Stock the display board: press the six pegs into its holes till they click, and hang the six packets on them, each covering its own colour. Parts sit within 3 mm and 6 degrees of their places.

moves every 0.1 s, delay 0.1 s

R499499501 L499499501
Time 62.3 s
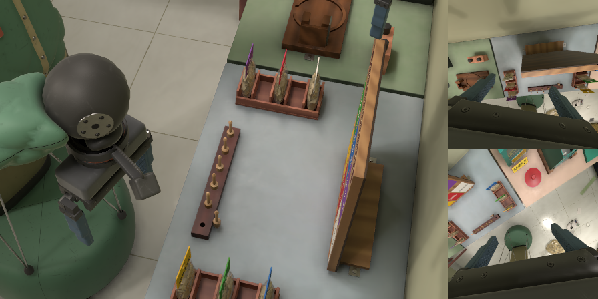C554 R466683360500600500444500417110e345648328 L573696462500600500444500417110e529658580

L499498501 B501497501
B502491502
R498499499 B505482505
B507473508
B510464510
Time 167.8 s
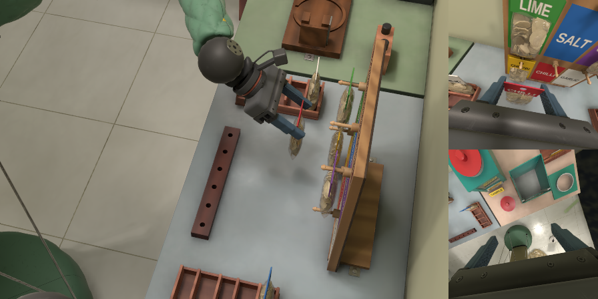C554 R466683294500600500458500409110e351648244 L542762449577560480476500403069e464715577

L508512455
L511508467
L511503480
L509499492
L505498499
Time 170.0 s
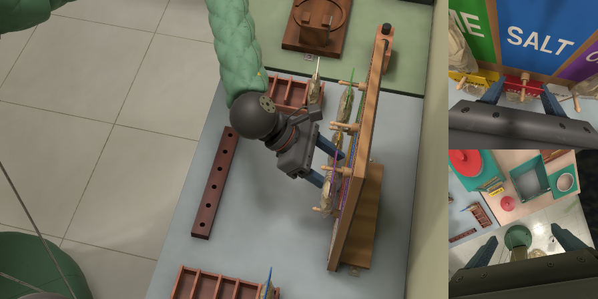C554 R466683294500600500458500409110e351648244 L557768428578560481476501403084e481720559

hold
hold
L496497501
L491495502
L483491504
L474486506
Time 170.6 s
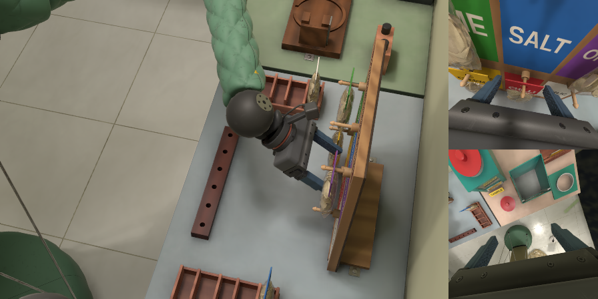C554 R466684294500600500458500409110e351648244 L553767429578560481476501403086e479719561

L470484512
L474485520
L484489531
L495493542
L503496550
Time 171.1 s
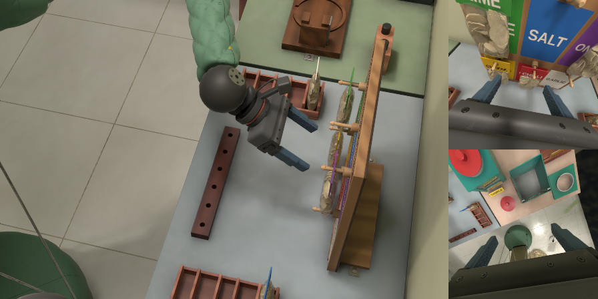C554 R466683294500600500458500409110e351648244 L543761443578560481476501403086e466716575

L507497552
L509498555
L509497554
L510497556500500500500
L509498554
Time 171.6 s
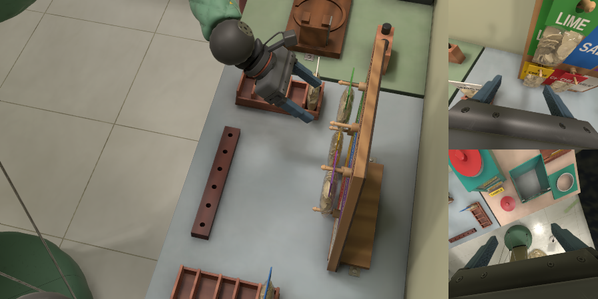C554 R466683294500600500458500409110e351648244 L548760473578560481476500403086e442710592

L509498552e467493517
Re506502501 L508497548e470496514
L506497539e478498510
L504497527500500500500
L501499513
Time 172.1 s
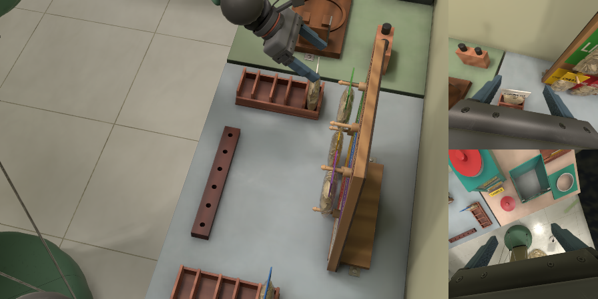C554 R466683294500600500458500409110e351648244 L552760496578560481476500403086e426706599

L500498504
hold
hold
hold
L499501499500499500500
L501506498500498500500
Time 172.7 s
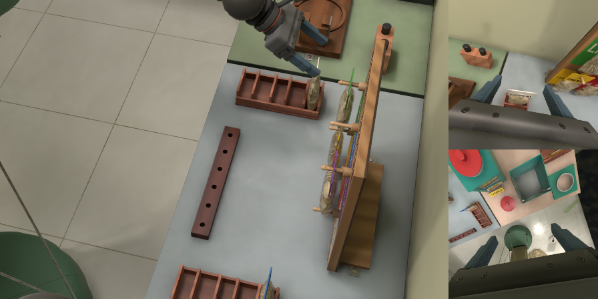C554 R466683294500600500458500409110e351648244 L553760498578560481476500403086e425706599

L502513497500497500500
L503518496500497500500
L502519497500498500500
L500517498500498500500
L499513499
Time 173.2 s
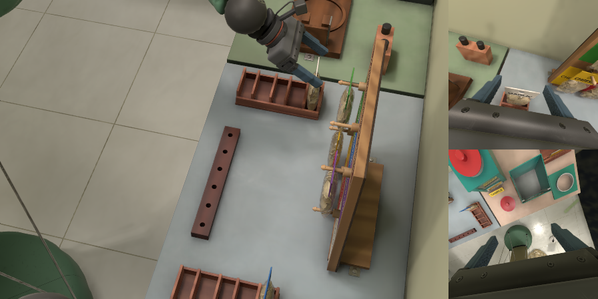C554 R466684294500600500458500409110e351648244 L554769496578560485481500402086e430707597

L499507500
L499502500
hold
hold
L499498499500500500482
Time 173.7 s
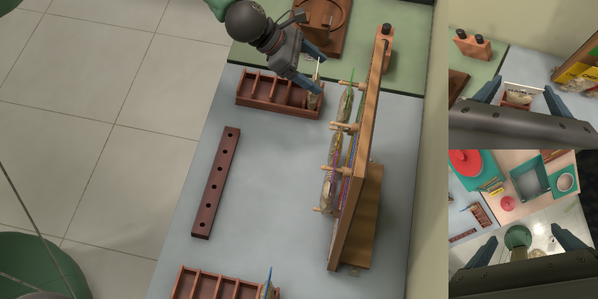C554 R466683294500600500458500409110e351648244 L554773496578560485481500402086e431708597

hold
hold
hold
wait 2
L499495500
L499490500
